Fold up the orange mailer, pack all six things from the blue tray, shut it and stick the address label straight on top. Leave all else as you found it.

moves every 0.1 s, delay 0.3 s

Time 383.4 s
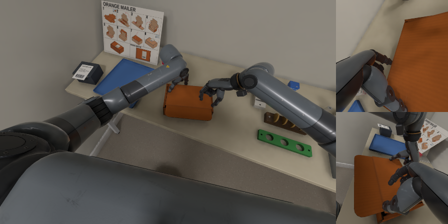C560 R545632337484597481424501565025t517518624i526575625m506544575r487541567e618581255 L514649374478596484430473434071t517513621i529395624m506456575r487460566e443600305

R485500477508485496500
R486500477509485496500 Lt502497501
R485500476509486496500 Lt501496501
R485499476508486495500 Lt501495502
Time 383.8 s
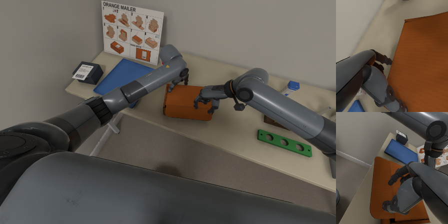C560 R539632327494599491412499547025t517518624i526575625m506544575r487541567e620580252 L514649374478596484430473434070t517512621i529395624m506456575r487460566e443600305

R487499478507486495500 Lt501494502
R492499487505491498500 Lt501496501
R497500495
Lt500498500
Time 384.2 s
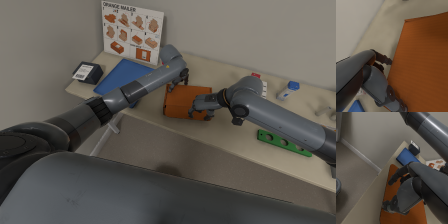C560 R533632318501600503404500527025t517518624i526575625m506544575r487541567e621580250 L514649374478596484430473434069t518511622i529395624m506456575r487460566e443600305

hold
hold
hold
hold
Rt500498500i500502501m500500502
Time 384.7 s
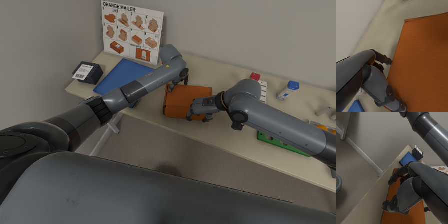C560 R532632316501600505403500524025t517518624i526575625m506544575r487541567e621580249 L515649374478596484430473434068t518509622i529395624m506456575r487460566e443600305

Rt500491501i501511502m500501515r500498508
Rt500480501i502520501m500519537r500505531
Rt500476499i502522499m500550545r498536551
Rt500479497i502519497m500558531r495564543
Ri501511497m500544510r495558520
Rm500519499r498528502
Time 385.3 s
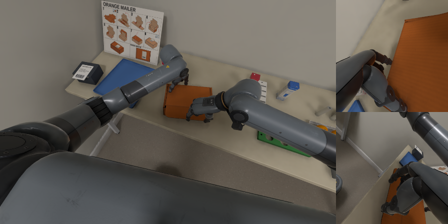C560 R532632316501600505403500525052t516503625i528591627m506552605r487540589e621580249 L514649374478596484430473434068t518510622i529395624m506456575r487460566e443600305

Rm500507499r499511498
hold
hold
hold
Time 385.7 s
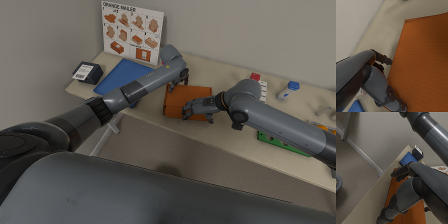C560 R532632316501600505403500525096t516488622i529605624m506606624r482602622e621580250 L514649374478596484430473434068t518510622i529395624m506456575r487460566e443600305

Rr500501500
hold
hold
hold
hold
hold
hold
hold
hold
hold
hold
hold
hold
Lt500498500
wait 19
R500503500
R500516495
R500530491
R500532492500500499500
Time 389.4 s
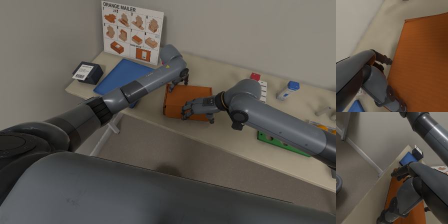C560 R532632316501600505403500525096t516487622i529605624m506607624r482607621e621580249 L514649374478596484430473434067t517509622i529395624m506456575r487460566e443600305

R500528495
R500524498 Lt499503501
R500521500m500499500 Lt499504500
R500520502 Lt500504500
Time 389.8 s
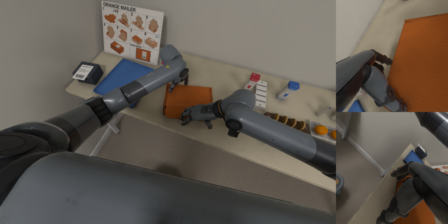C560 R532643313502600505403501525096t516487622i529605624m506608624r482607621e619585246 L514649374478596484430473434066t518508622i529395624m506456575r487460566e443600305

R501521504
R501522506 Lt500501500
R501523507
R501522503r500499500
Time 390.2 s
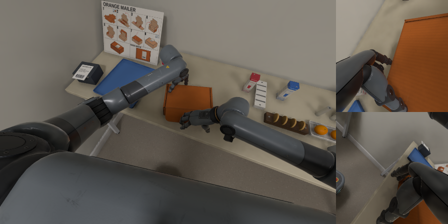C560 R532652314501600506403500524096t516487622i529605624m506607624r482607621e617588246 L514649374479596484430474434071t517512622i529395624m506456575r487460566e443600305

R501520497
R500516490r500497501
R499510486r500497501
R499503490
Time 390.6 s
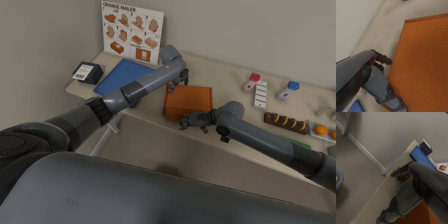C560 R532660315501600506403499524096t516487622i529605624m506607624r482609620e616591246 L515649374479596484430474434071t517513622i529394624m506456575r487460566e443600305

R500501496
Li500501501
hold
hold
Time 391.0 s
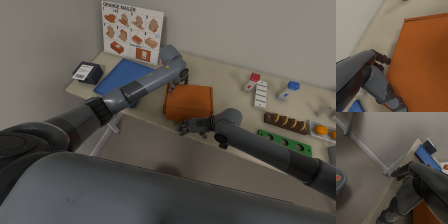C560 R532663311502600505403500524096t516487622i529605624m506607624r482606621e615592243 L514649374479596484430474434072t517513622i529394623m506456575r487460566e443600305

hold
Rr500501500
hold
hold
hold
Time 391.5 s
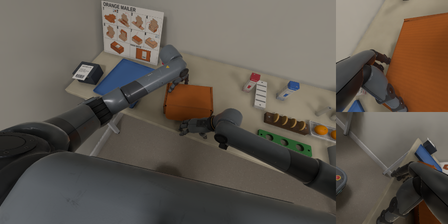C560 R532663310502600505403501524096t516487622i529605624m506607624r482607621e615592243 L514649374479596484430474434071t517513622i529396624m506456575r487460566e443600305

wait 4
Li500501500
Li500502500
Li500503500
Li500503501
Li500505502
Li499506502
Li499507502
Li499507502
hold
Li499506501
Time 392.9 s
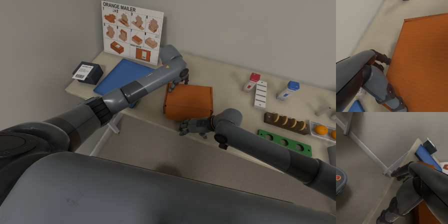C560 R532663310502600505403501524096t516487622i529605624m506607624r482607621e615592243 L515649374479596484430474434069t517513622i529399625m506456575r487460566e443600305

hold
hold
Rr500500499 Li500505501
hold
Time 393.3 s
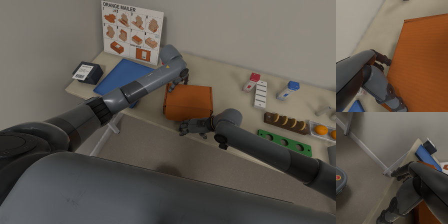C560 R532663310502600505403501524096t516487622i529605624m506607624r482607621e615592243 L515649374479596484430474433068t517513622i528402625m506456575r487460566e443600305

Li499506501
Rr500501500
hold
Rr500501500 Li499506502
Rr500501500 Li499507502
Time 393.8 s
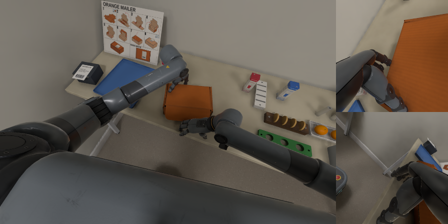C560 R532663310502600505403501524096t516487622i529605624m506607624r482606621e615592243 L514649374479596484430474433067t517513622i528403625m506456575r487460566e443600305

Li499506501
hold
Li500503500
Li500502500
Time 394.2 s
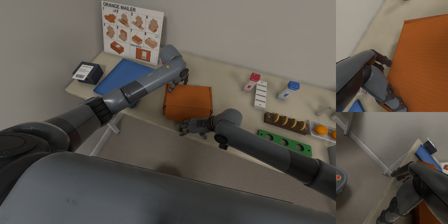C560 R532663310502600505403501524096t516487622i529605624m506607624r482607621e615592243 L514649374479596484430474433066t517513622i528405626m506456575r487460566e443600305

hold
Li500502500
hold
Li500503501
hold
hold
hold
Li500502500
Rr500500501
hold
Rr500499500
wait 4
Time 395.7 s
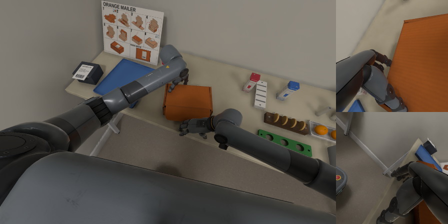C560 R532663310502600505403501524096t516487622i529605624m506607624r482607621e615592243 L514649374478596484430474433066t517513622i528404626m506456575r487460566e443600305

hold
hold
Rr500501500 Li500503501
hold
hold
Li500502500
hold
hold
Rr500500499 Li500501500
hold
Li500502501
Rr500501500 Li500503501
hold
Li500502500
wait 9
Li500503501
R500500502 L500500499499501500500
R500500505 L500499500498501502500
R500500508 L500498501497500503500
R500499510 Li500503500
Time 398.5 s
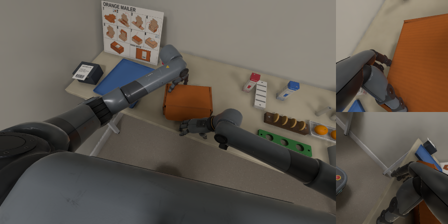C560 R532663310502600505403501524096t516487622i529605624m506607624r482607621e615592243 L514649374478596484430473433067t517513622i528403626m506456575r487460566e443600305

R500499510 L500500499
R500499510500500500500
R500498510 L500500498499501501500
R501493512r500501500 L501499499498502502500i499506502
